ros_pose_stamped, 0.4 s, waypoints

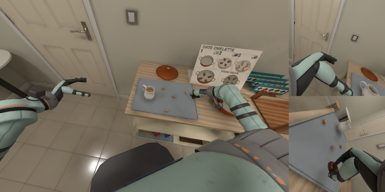R 358 -500 74, 29 -25 -92, 66 75 1, 13, tips 13 21 104, 13 55 105, 5 38 53. L 451 107 286, 13 -89 -45, -99 -16 3, 81, tips 13 10 103, 18 -89 104, 3 -89 105. Base. Camera 115 -27 606, 54 -22 -81, -34 -94 3
right_pose: {position: {x: 0.3578, y: -0.4999, z: 0.0739}, orientation: {x: 0.349, y: 0.916, z: -0.067, w: 0.186}}
right_gripper: {position: 0.0131}
right_thumb: {thumb_x: 0.0129, thumb_y: 0.0208, thumb_z: 0.1043}
right_index: {index_x: 0.0132, index_y: 0.0551, index_z: 0.1054}
right_middle: {middle_x: 0.0051, middle_y: 0.0380, middle_z: 0.0529}
left_pose: {position: {x: 0.4514, y: 0.1069, z: 0.2864}, orientation: {x: 0.652, y: -0.546, z: 0.392, w: 0.350}}
left_gripper: {position: 0.0806}
left_thumb: {thumb_x: 0.0127, thumb_y: 0.0103, thumb_z: 0.1033}
left_index: {index_x: 0.0178, index_y: -0.0890, index_z: 0.1043}
left_middle: {middle_x: 0.0034, middle_y: -0.0895, middle_z: 0.1053}
base: {forward: 0.0000, left: 0.0000, turn_left: 0.000}

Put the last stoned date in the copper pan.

right_pose: {position: {x: 0.2695, y: -0.6173, z: 0.0807}, orientation: {x: 0.409, y: 0.891, z: -0.081, w: 0.181}}
right_gripper: {position: 0.0002}
right_thumb: {thumb_x: 0.0137, thumb_y: 0.0303, thumb_z: 0.1025}
right_index: {index_x: 0.0144, index_y: 0.0453, index_z: 0.1029}
right_middle: {middle_x: 0.0051, middle_y: 0.0375, middle_z: 0.0535}
left_pose: {position: {x: 0.4514, y: 0.1067, z: 0.2864}, orientation: {x: 0.652, y: -0.546, z: 0.392, w: 0.350}}
